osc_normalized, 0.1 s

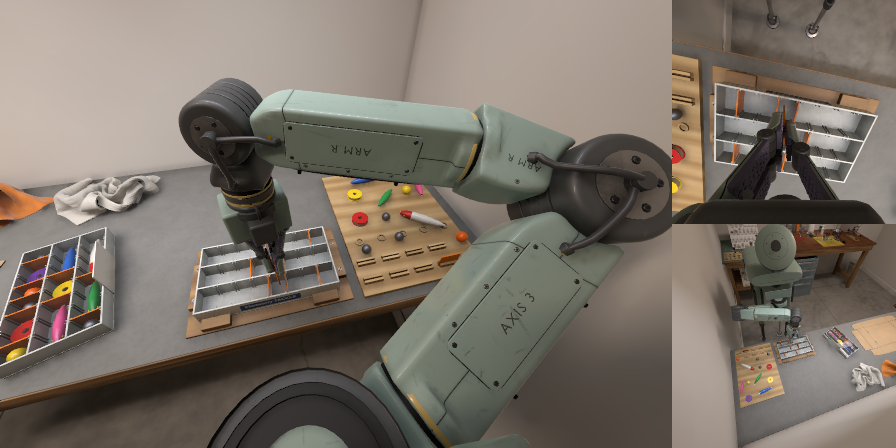R 510 24 900, -1 -1 -100, -20 98 -1, 2. Base. Head -14 46. Camera 234 -20 1262, 67 -17 -72, -24 -97 0

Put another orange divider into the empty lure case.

[-0.009, 0.083, -0.015, -0.002, 0.067, -0.078, 1.00, 0.000, 0.000, 0.000, 0.000, 0.000]
